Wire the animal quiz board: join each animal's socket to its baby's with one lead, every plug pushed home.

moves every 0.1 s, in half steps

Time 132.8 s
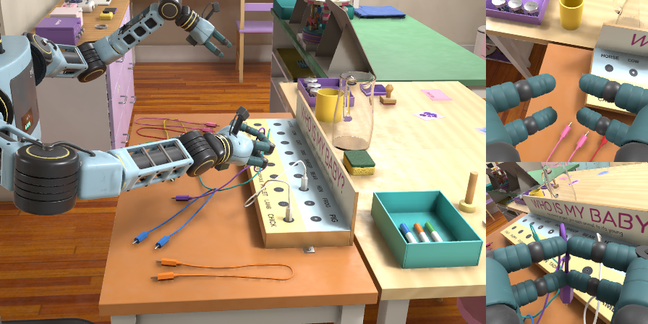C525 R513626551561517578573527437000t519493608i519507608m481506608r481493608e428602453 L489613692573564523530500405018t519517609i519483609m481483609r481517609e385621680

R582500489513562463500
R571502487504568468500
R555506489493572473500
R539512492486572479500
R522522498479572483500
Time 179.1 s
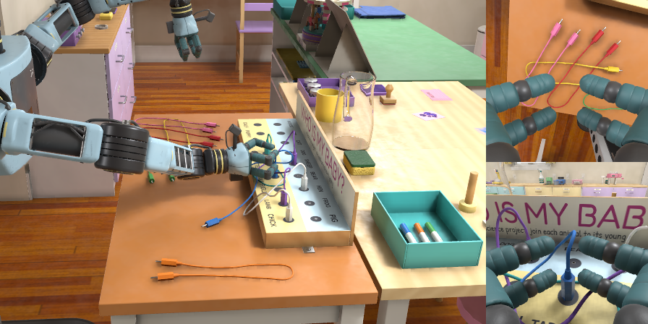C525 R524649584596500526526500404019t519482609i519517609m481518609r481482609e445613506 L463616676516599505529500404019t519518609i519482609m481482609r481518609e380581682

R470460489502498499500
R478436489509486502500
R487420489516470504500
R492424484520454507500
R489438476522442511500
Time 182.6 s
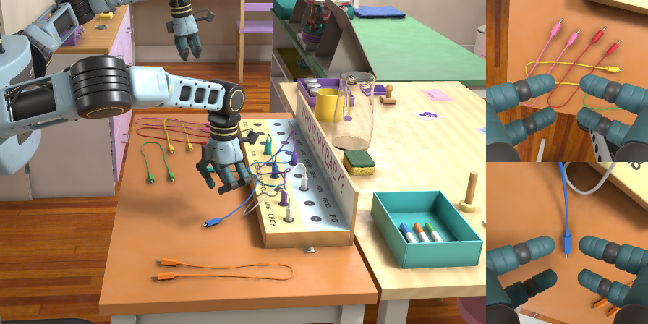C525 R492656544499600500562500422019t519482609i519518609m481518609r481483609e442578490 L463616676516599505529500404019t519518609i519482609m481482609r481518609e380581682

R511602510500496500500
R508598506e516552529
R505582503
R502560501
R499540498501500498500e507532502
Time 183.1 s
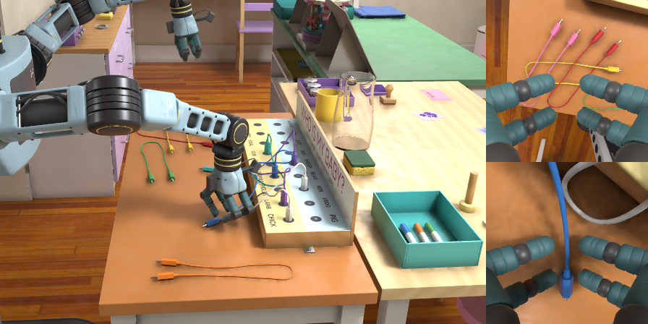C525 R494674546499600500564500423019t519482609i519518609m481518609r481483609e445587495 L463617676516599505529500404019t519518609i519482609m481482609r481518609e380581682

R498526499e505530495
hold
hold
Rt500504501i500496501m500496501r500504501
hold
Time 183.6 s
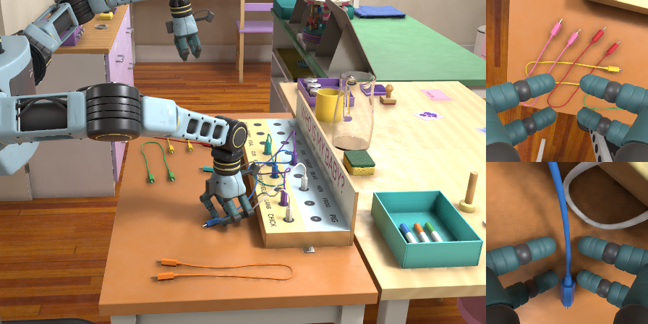C525 R494675546500600500564500423015t519485608i519516608m481516608r481485608e446590494 L463616676517598505529500404019t519518609i519482609m481482609r481518609e380581682

R499510496t500504501i500496501m500496501r500504501
Rt500504501i500496501m500496501r500504501
Rt500504501i500496501m500496501r500504501
Rt500504501i500496501m500496501r500504501
Rt500504501i500496501m500496501r500504501
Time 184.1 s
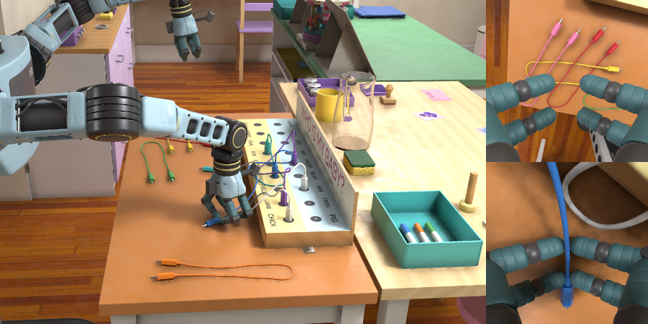C525 R494675546500600500564500423002t519491608i519510608m481510608r481490608e446591494 L463616676517598505529500404019t519518609i519482609m481482609r481518609e380581681

Rt500504501i500496501m500501501r500499501
Rt500504501i500496501
Rt500504501i500496501
Rt500500501i500499500m500500501r500500501
Rt500502498i500496497m500496498r500504498
Rt500504496i500492494m500492495r500508495
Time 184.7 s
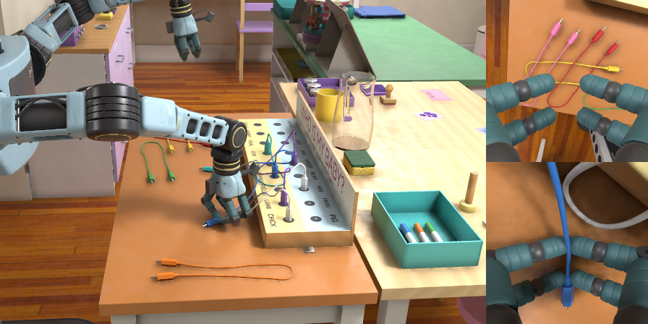C525 R494675546501600500564500423000t519494609i519508609m481510608r481490608e446591494 L463616676517598505529500404019t519518609i519482609m481482609r481518609e380581681

Rt500506495i500490493m500490494r500510494
R497506497
R497502497r500508495
R497496497t500505497
R497486497
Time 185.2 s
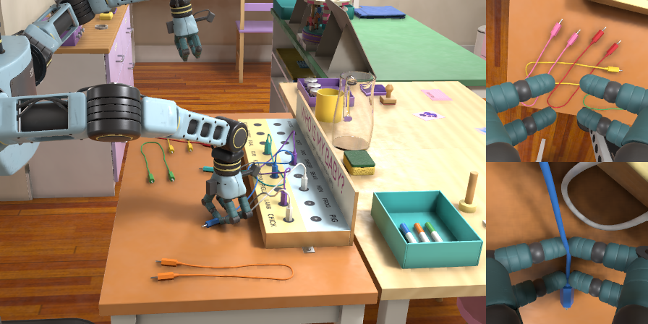C525 R494675546500600500564500423000t519494608i519507607m481509607r481492607e446591494 L463617676516599505529500404019t519518609i519482609m481482609r481518609e380581682

R498470499
R498450499i500493496m500493496r500507496
R498448499t500503499i500496498m500496498r500504498
Rt500502499m500497498r500503498
R499482498i500496498r500503498
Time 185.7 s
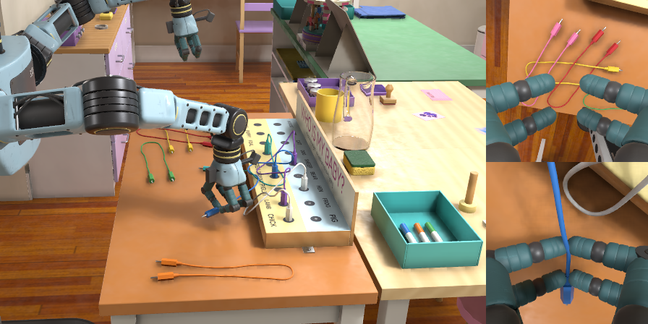C525 R494668546500600500564500423000t519494608i519507608m481509608r481491608e445587492 L463616676516599505529500404019t519518609i519482609m481482609r481518609e380581682

hold
hold
hold
hold
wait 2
R499452496512496497500
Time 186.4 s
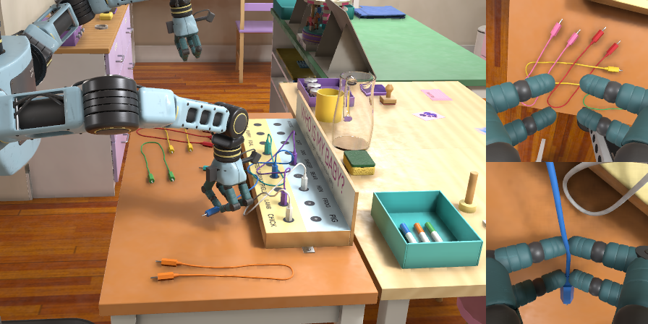C525 R494667546500600500564500423000t519494608i519507608m481509608r481491608e445587492 L463616676516599505529500404019t519518609i519482609m481482609r481518609e380581682

R499406496523494492500
R504380493539488483500t500503498r500504497
R508384490550486478500t500504498i500495497m500495497r500505497e462470394
R516398490559484472500t500504497i500494496m500494496r500506496e458490389
R524408488562486469500t500505497i500493495m500493495r500507495
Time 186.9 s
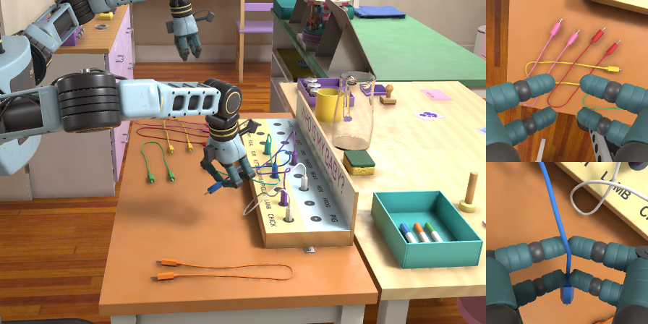C525 R495650545508597521569510428000t519494608i519507608m481509608r481491608e439580475 L463616676516599505529500404019t519518609i519482609m481482609r481518609e380581682

R532420487561488465500t500505496i500492494m500492494r500508494
R542428487560490461500t500506496i500491494m500491494r500509494
R548436487559494457500i500491493
R555444488557498456500
R560454490556502454500
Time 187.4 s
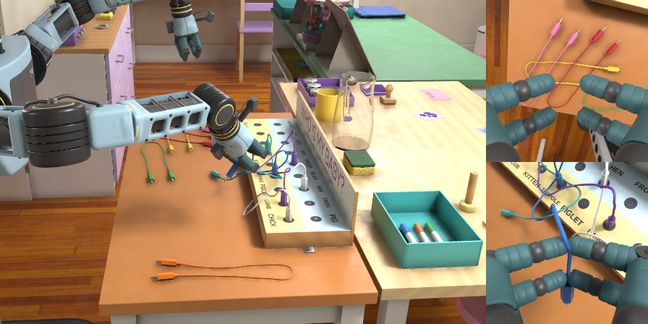C525 R505632544531571563579518441000t519494608i519507608m481509608r481492608e431587458 L463616676516599505529500404019t519518609i519482609m481482609r481518609e380581682

R564464491554506453500
R569474496553514451500
R577484500549522452500
R586494506546532455500
R592502513541540458500
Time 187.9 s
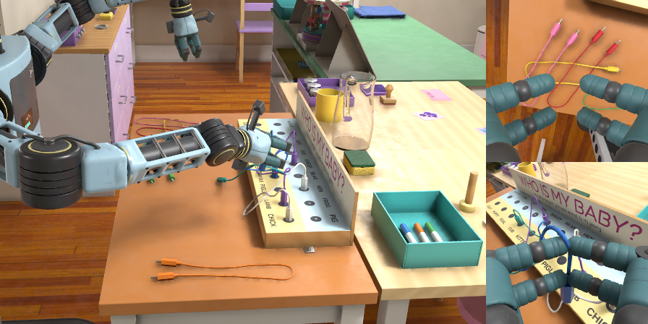C525 R518626544552536577579513440000t519494608i519507608m481509608r481492608e430602455 L463616676516599505529500404019t519518609i519482609m481482609r481518609e380581682

R597506522534550464500
R596506528526556472500e554486579
R586502529515558479500i500491494m500492494r500508494
R575502524505558488500t500504497i500494496m500495496r500505496
R557504518495558497500t500502499i500496498m500497498r500502498
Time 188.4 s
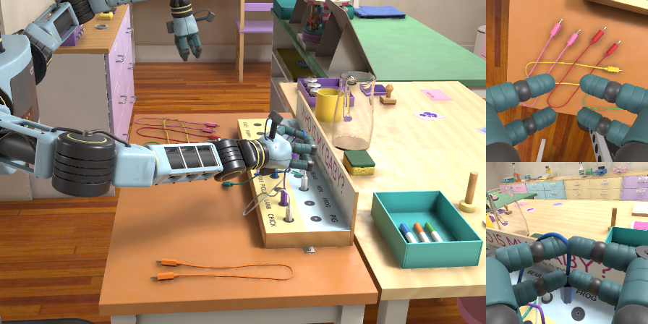C525 R540626549583507555555512417000t519494608i519507608m481509608r481492608e439601469 L463616676516599505529500404019t519518609i519482609m481482609r481518609e380580682

R541506514489558505500r500503498
R525516510482560511500t500503498i500495497m500496497r500504497
R512534507477558514500m500495497r500505497
R503570505479546516500t500504497i500494496m500495496r500506496
R499598504485532512500i500493495m500494496
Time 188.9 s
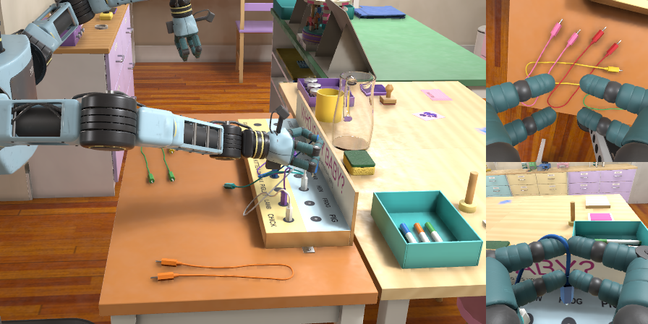C525 R547631550597516519519503402000t519494609i519507609m481509608r481492608e445592488 L463616676516599505529500404019t519518609i519482609m481482609r481518609e380580682

R497586503492518508500t500505497r500507496
R496552501i500492495m500493495r500507495
Rt500506496i500492494m500492494
R496504499t500504497i500493496m500494496r500505496
Rt500503499i500496498m500496498r500503498
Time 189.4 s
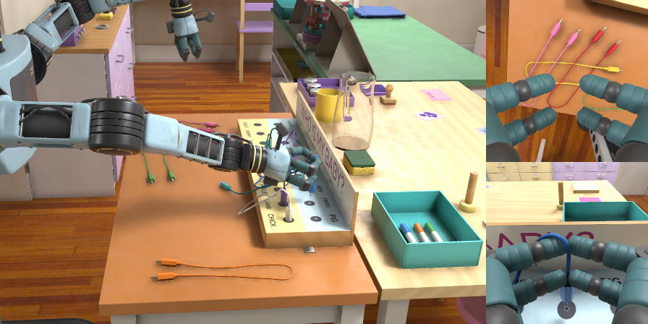C525 R546642550597520511511500401000t519494609i519507609m481509608r481492608e446597493 L463616676516599505529500404019t519518609i519482609m481482609r481518609e380580682

hold
Rt500503498
Ri500495497
hold
R498504499
R496510499
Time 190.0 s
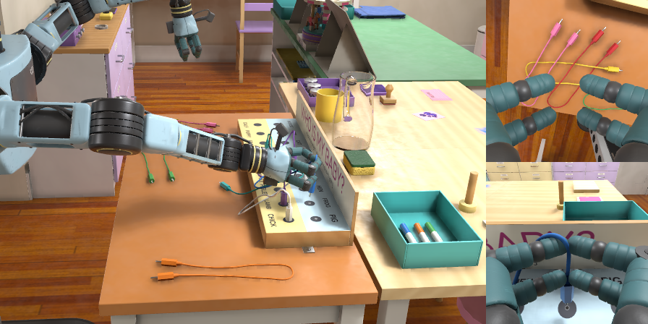C525 R546643550597520511511500401000t519494609i519508609m481509609r481492608e446597494 L463616676516599505529500404019t519518609i519482609m481482609r481518609e380580682

R496514499
R498514499
R499512498
R501510498
R501510498
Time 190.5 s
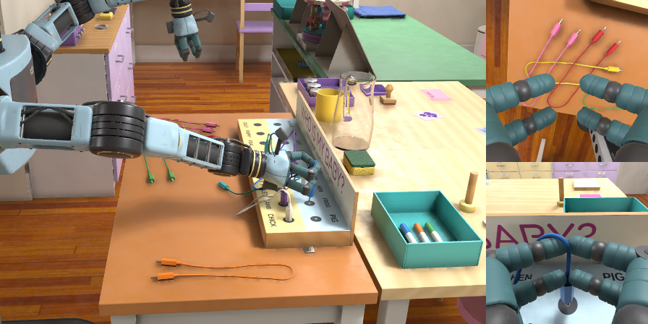C525 R546645550597520511511500401000t519494609i519508609m481509609r481492608e446599494 L463616676516599505529500404019t519518609i519482609m481482609r481518609e380580682

R501510498
R498510499
R493510498
R489510497
R487512497r500504497
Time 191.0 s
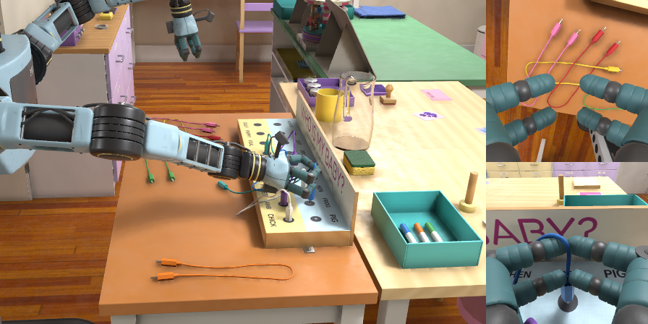C525 R546647550597520511511501401000t519494609i519508609m481509609r481492608e446600495 L463616676516599505529500404019t519518609i519482609m481482609r481518609e380580682

R489516497t500504497i500494496m500494496r500505497
R491520498t500505497i500493495m500493495r500506496
R496524499t500505496i500492494r500507495
R498524499t500506496i500491494m500492494r500508495
R498526499t500506495i500490493m500491493r500509494
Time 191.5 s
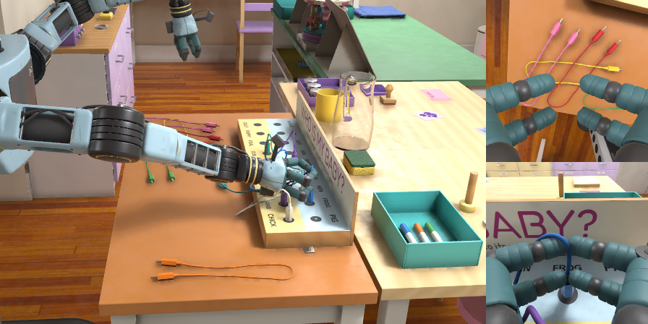C525 R545649550598519510511500401000t519494609i519507609m481509609r481492608e446601495 L463616676517598505529500404019t519518609i519482609m481482609r481518609e380580682

R499528498t500504497i500493495m500494496r500506496
R500528500t500503499i500496498m500497498r500503499
Rr500502499
Rt500503498i500495497m500497498r500503498
Ri500495497r500502499
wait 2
R498510499
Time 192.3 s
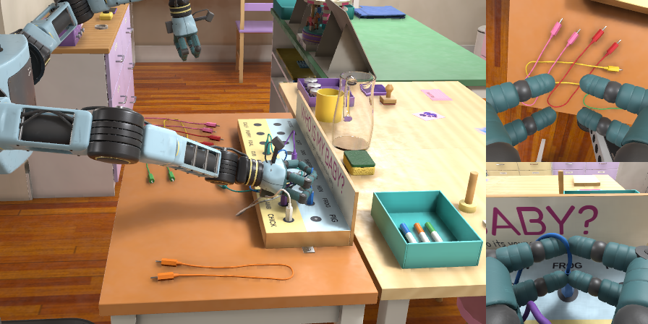C525 R545650550597520511511500401000t519494609i519508609m481508608r481493608e446602495 L463616676517598505529500404019t519518609i519482609m481482609r481518609e380580682

R498500499t500503498m500497499
R498498499t500499499i500499498m500500499r500499500
Rt500493500i500505500m500505501r500494501
R498498499499500498500t500489500i500510500m500509501r500490501
Rt500489500i500510500m500509501r500490501
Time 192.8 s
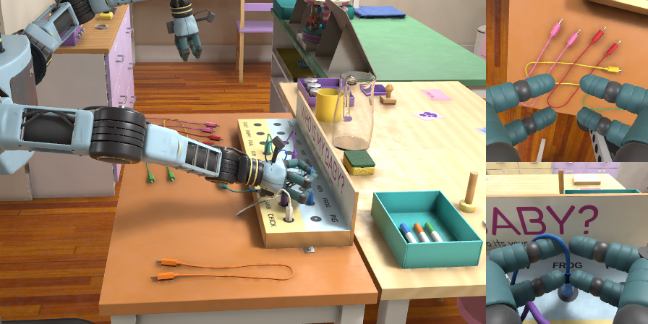C525 R545650550597520511511500401006t519489609i519511609m481512608r481489608e446601494 L463617676516599505529500404019t519518609i519482609m481482609r481518609e380580682

Rt500494500i500507500m500507501r500491501
Rt500497500i500503500m500503500
Rr500496500
Rr500498500
hold
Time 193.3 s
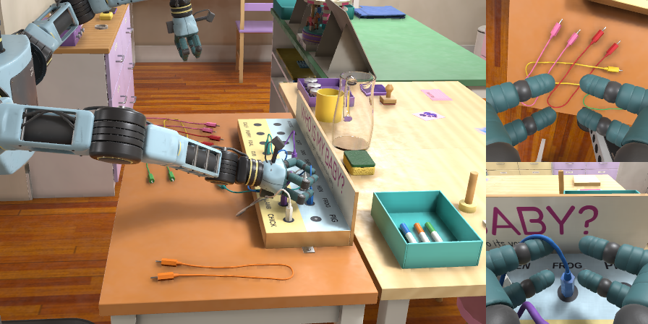C525 R545650550597520511511500401019t519482609i519518609m481518609r481480609e446601494 L463616676516599505529500404019t519518609i519482609m481482609r481518609e380580682

hold
Rr500501500
hold
Rr500502500
hold
Rr500502500
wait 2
R497498503t500497500i500503500m500502500r500498500
R496498507t500493500i500506500m500505500r500494500
R494498510t500493500i500505500r500493500
R490496509t500493500i500505500m500505500r500493500
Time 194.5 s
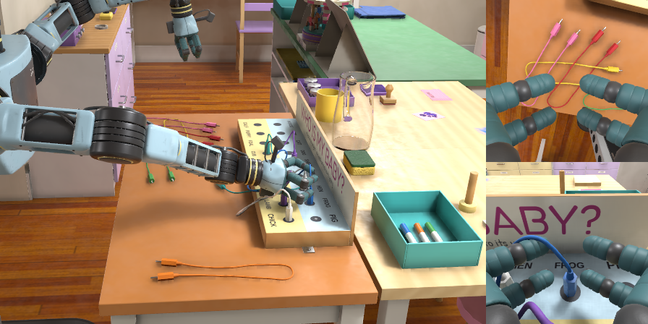C525 R544650551597520511511500401028t519477609i519522609m481521609r481478609e446601495 L463616676516599505529500404019t519518609i519482609m481482609r481518609e380580682

R481494505t500495500r500494500
R471490501t500496501
R464484497
R461478494t500499500i500499500m500499500r500499500
R462468489t500504498i500495498m500495498r500505498
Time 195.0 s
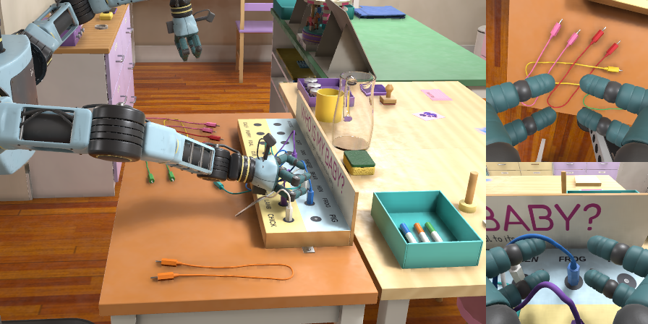C525 R539649552597520511511500401034t519475609i519524609m481524609r481475609e446599492 L463616676516599505529500404019t519518609i519482609m481482609r481518609e380580682

R465458486502498499500t500507497i500491496m500491496r500509496
R474436486512488499500t500508496i500489494m500489494r500512494
R484422486526476497500t500507497i500491495m500491495
R486426477538464496500t500502502i500500503m500501503r500500503
R481442466545452498500t500500501i500501503m500501503r500499503
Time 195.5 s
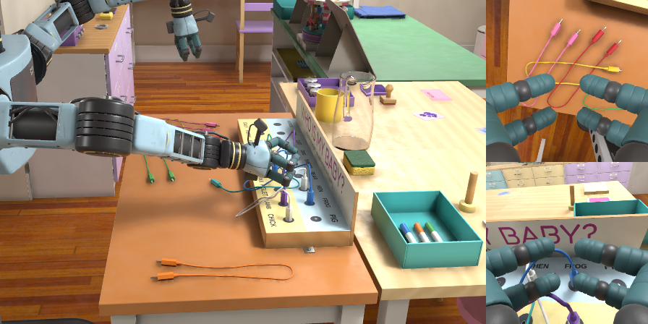C525 R535638550596518520518508402015t518483607i519514604m481513604r481486604e443593480 L463617676516599505529500404019t519518609i519482609m481482609r481518609e380580682

R467464445543446507500t500498502i500504504m500504504r500496504
R451480424537442515500t500500501i500502502m500502502r500498502
R436492407528444526500m500502502
R425496398517448533500i500501501
R415498392505454542500
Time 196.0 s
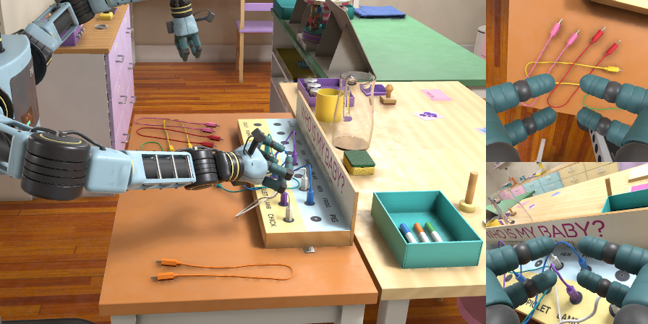C525 R525632537579516560551538423018t519482609i519517609m481517609r481482609e429599453 L463616676516599505529500404019t519518609i519482609m481482609r481518609e380580682

R407498392497460550500
R401494400487466559500e412476434
R397494409480474565500e426464454
R395496416470484568500
R396498422464494567500
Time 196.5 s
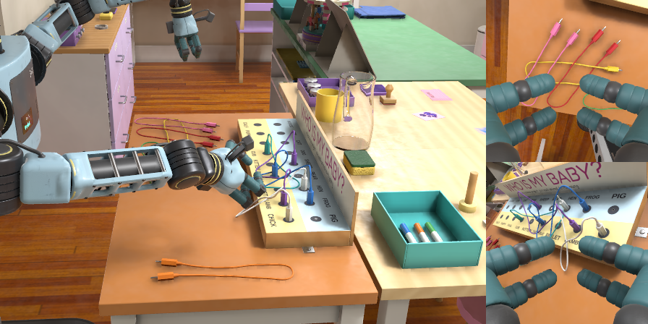C525 R504631518552547572549553431019t519483609i519517609m481517609r481482609e411595440 L463616676516599505529500404019t519518609i519482609m481482609r481518609e380581682

R397498430460502567500
R398498436457508563500
R402498443452514560500
R408498448449518557500
R420502457448522553500
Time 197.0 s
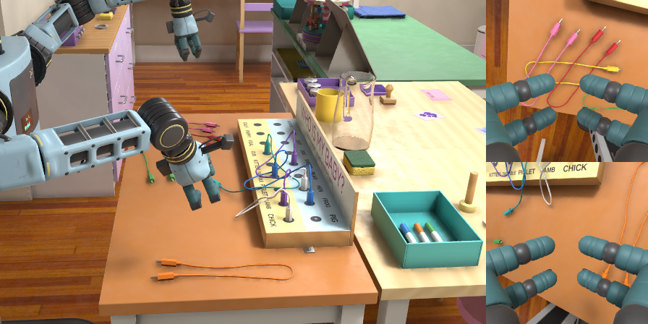C525 R484632505527582551523546414019t519483609i519517609m481517609r481482609e404592437 L463616676516599505529500404019t519518609i519482609m481482609r481518609e380581681

R431508467445526550500
R448518475443530544500
R460532484442532538500
R475560490446530531500e559456544
R486582495456524522500e560468546
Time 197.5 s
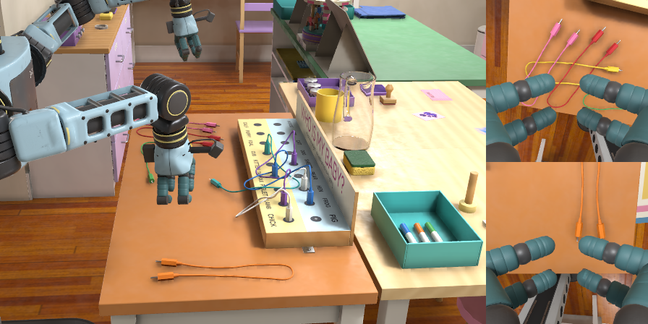C525 R473637500506599513494513401019t519483609i519517609m481517609r481482609e412584442 L463616676516599505529500404019t519518609i519482609m481482609r481518609e380581681

R493570498471516514500
hold
hold
hold
R498500499
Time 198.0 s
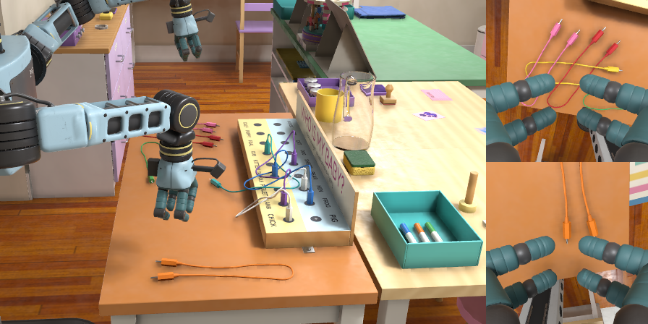C525 R472646499500600500487500401019t519483609i519517609m481517609r481482609e417582446 L463616676516599505529500404019t519518609i519482609m481482609r481518609e380581682

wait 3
R498500501
hold
hold
R508532498498500499500
R517566495496498499500e526526512
R521592494492498500500e533534516
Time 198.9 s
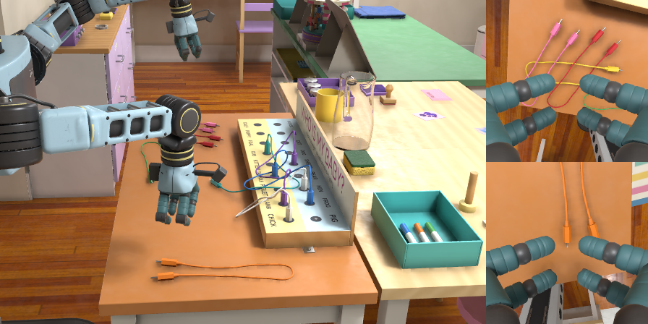C525 R473650499500600499487499401019t519483609i519517609m481517609r481482609e419583447 L463616676516598505529500404019t519518609i519482609m481482609r481518609e380581682

R522600496492498502500e537534521
R517602495492500500500e538528527
R514598496494500500500e533534522
R506582498e524540514
R502562499498500499500
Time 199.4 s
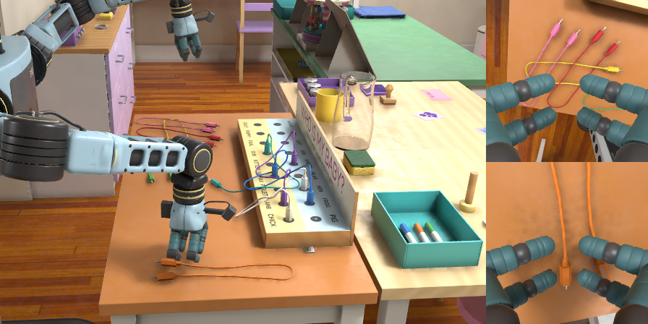C525 R477670498498600494488493401019t519483609i519517609m481517609r481482609e426590451 L463616676516599505529500404019t519518609i519482609m481482609r481518609e380581682

R499542498
R499526498
R498514499
hold
Rt500503502i500495500m500495500r500503502
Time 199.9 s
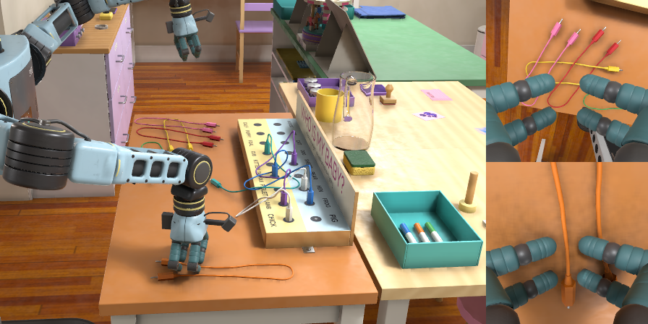C525 R477675499499600493488493401017t518484607i519517609m481518609r481483607e427593452 L463616676517598505529500404019t519518609i519482609m481482609r481518609e380581682

hold
Rt500503502r500503502
Rt500504501i500495500m500495500r500503501
Rt500504501i500495500m500495500r500503501
Rt500504501r500503501
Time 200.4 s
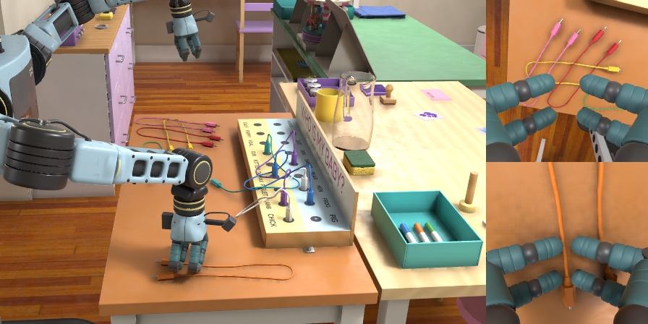C525 R477675499499600493488493401004t518490608i519511608m481511608r481488607e427593452 L463617676516599505529500404019t519518609i519482609m481482609r481518609e380581682

Rt500504502i500496501m500496501r500503502
Rt500504502i500496501m500501501r500498502
Rt500504502i500496501
Rt500504501i500495500
Rt500505500
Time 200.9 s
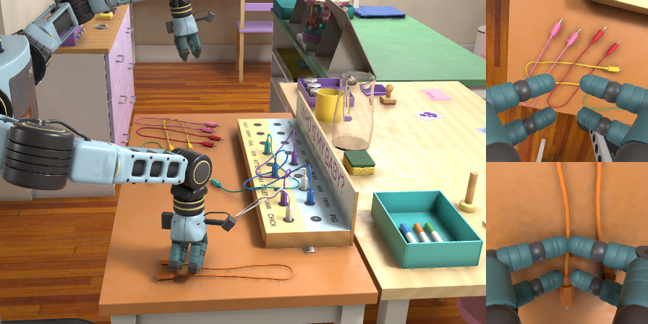C525 R477675499500600493488493401000t519495609i519508609m481510609r481489608e427592452 L463616676517598505529500404019t519518609i519482609m481482609r481518609e380581682

Rt500501499i500498498m500498499r500502500
Rt500503497i500493495m500494496r500506497
Rt500505495i500490492m500490493r500509494
Ri500489492r500509494
R497504497t500506496r500508495
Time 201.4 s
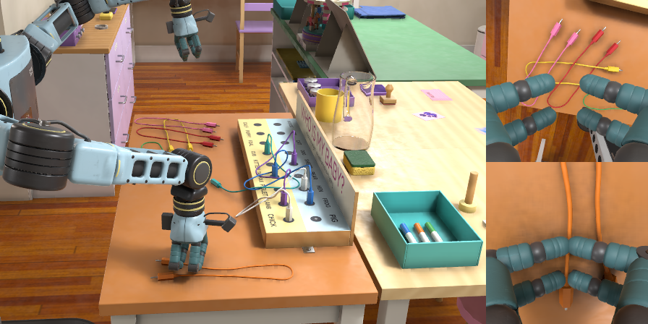C525 R477675499500600493488493401000t519495608i519508608m481508608r481491607e427593452 L463616676516599505529500404019t519518609i519482609m481482609r481518609e380581682

R498500499
R498492499
R497480497
R497460497t500505497i500491494m500493495r500506496
R498446499t500503498i500494496m500496497r500503498
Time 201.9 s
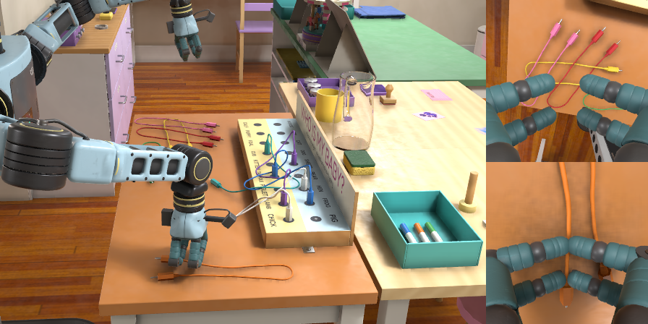C525 R477672498499600493488493401000t519495608i519508609m481508608r481491607e426592451 L463616676516599505529500404019t519518609i519482609m481482609r481518609e380581682

R498456501t500503499i500495497m500497499r500502499
R498474501m500497498
hold
hold
hold
